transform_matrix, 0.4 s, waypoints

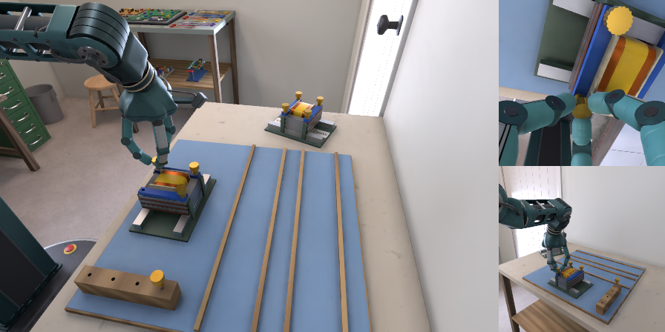R 534 102 104, -4 -14 -99, -17 -97 15, 14, tips 0 -15 152, 13 8 152, -13 8 152. Base. Camera 839 -286 455, -21 74 -64, 97 25 -3
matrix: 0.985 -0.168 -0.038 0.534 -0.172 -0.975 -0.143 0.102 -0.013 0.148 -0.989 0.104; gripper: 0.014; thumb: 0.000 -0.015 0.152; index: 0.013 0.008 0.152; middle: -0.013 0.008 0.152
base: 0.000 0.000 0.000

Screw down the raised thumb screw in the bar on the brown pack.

matrix: 0.496 -0.860 -0.123 0.534 -0.868 -0.491 -0.071 0.101 0.001 0.142 -0.990 0.104; gripper: 0.000; thumb: 0.000 -0.010 0.150; index: 0.008 0.005 0.149; middle: -0.008 0.004 0.149
